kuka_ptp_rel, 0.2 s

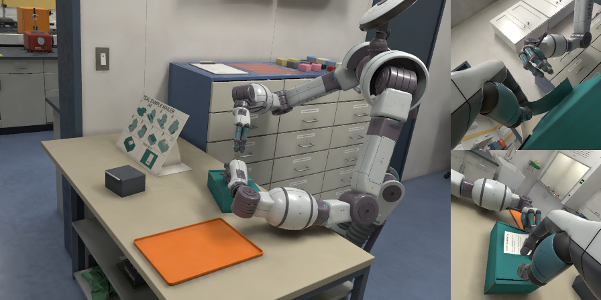R joints 64 28 -62 107 78 -59 -23, 563 137 178, 2 22 -97, 5 97 22, 18, tips 22 39 153, 30 77 154, 6 78 155. L joints 19 20 18 86 114 -87 -94, 606 300 115, 44 -77 -47, 1 53 -85, 0, tips 21 -52 152, 25 -68 155, 9 -56 78. Torso joints 551. Base. Camera 578 1827 759, 3 -94 -33, -99 -6 9

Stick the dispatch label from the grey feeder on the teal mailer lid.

R: PTP_REL {A1 3.96, A2 -6.25, A3 -4.43, A4 -4.14, A5 -0.88, A6 -6.52, A7 -0.44}
R: GRIP(17.7)
L: PTP_REL {A1 -0.14, A2 -0.05, A3 -0.01, A4 0.40, A5 -0.08, A6 0.14, A7 0.13}
L: GRIP(0.4)
